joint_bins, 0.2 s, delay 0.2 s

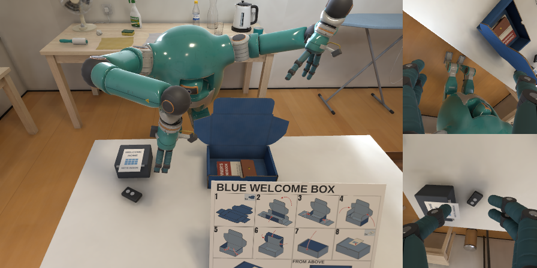R joints 131 63 -90 75 105 -107 54, 568 -268 187, -19 -21 -96, 95 -27 -13, 54, tips 0 -36 145, 12 34 146, -12 35 146. L joints 118 86 -47 93 -58 111 -20, 470 272 330, -3 -31 -95, 35 -89 28, 126, tips 0 75 146, 12 -74 146, -12 -74 146. Torso joints 340. Base. Camera 1108 -345 734, -71 28 -64, 35 94 1

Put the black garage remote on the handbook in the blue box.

124 131 121 117 125 124 152 109 128 128 128 128 128 128 128 128 128 128 128 128 128 128 128 128 255 128 128 128 128 128 128 128 128 128 128 128 128 128
